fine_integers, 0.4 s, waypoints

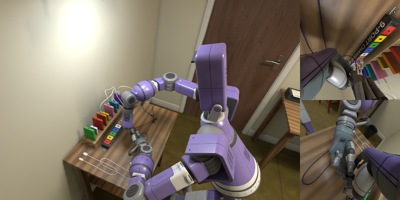R 519 -24 119, 10 -31 -95, -28 90 -32, 8, tips 18 30 106, 19 62 109, 7 46 63, -11 43 56. L 507 -20 124, 73 -60 33, -12 36 92, 2, tips 14 -37 124, 23 -54 126, 6 -54 126, -10 -44 55. Base. Camera 175 666 1049, 24 -71 -66, -92 -38 8
51855,-2395,11898,-4529,30172,-5025,826,1846,3028,10624,1890,6156,10864,671,4551,6277,-1058,4324,5572,50676,-2035,12387,10766,6462,5870,178,1400,-3725,12400,2283,-5364,12562,636,-5441,12615,-1005,-4362,5519,0,0,0

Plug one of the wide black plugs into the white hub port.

51828,-2390,11892,-4530,30174,-5019,1641,1746,2430,10623,1736,6909,10766,672,4319,7171,-954,3996,6397,50663,-2012,12360,10764,6465,5869,0,1984,-7196,10636,1955,-3559,11747,451,-3554,11521,-1004,-4371,5522,1,6,0
